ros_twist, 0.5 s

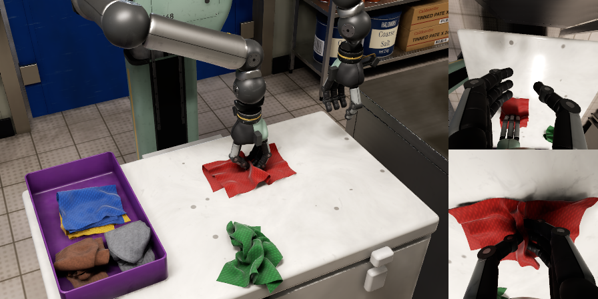R 490 17 874, -1 2 -100, 2 100 2, 2, tips 0 -6 142, 23 8 145, 0 13 146, -23 9 145. L 522 271 992, 0 1 -100, 100 -1 0, 35, tips 0 27 145, 23 -26 146, 0 -26 147, -23 -26 147. Base. Camera 1491 -527 1780, -72 34 -60, 43 90 0

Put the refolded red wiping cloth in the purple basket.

right_twist: {linear: {x: 0.000, y: 0.000, z: 0.068}, angular: {x: -0.02, y: 0.00, z: 0.00}}
right_gripper: {position: 0.000}
right_thumb: {thumb_x: 0.000, thumb_y: 0.002, thumb_z: 0.001}
right_index: {index_x: 0.000, index_y: -0.005, index_z: 0.002}
right_middle: {middle_x: 0.000, middle_y: -0.004, middle_z: 0.001}
right_ring: {ring_x: 0.000, ring_y: -0.005, ring_z: 0.000}
left_twist: {linear: {x: 0.000, y: 0.000, z: 0.000}, angular: {x: 0.00, y: 0.00, z: 0.00}}
left_gripper: {position: 0.035}
left_thumb: {thumb_x: 0.000, thumb_y: 0.000, thumb_z: 0.000}
left_index: {index_x: 0.000, index_y: 0.000, index_z: 0.000}
left_middle: {middle_x: 0.000, middle_y: 0.000, middle_z: 0.000}
left_ring: {ring_x: 0.000, ring_y: 0.000, ring_z: 0.000}
cmd_vel: {linear: {x: 0.000, y: 0.000}, angular: {z: 0.000}}
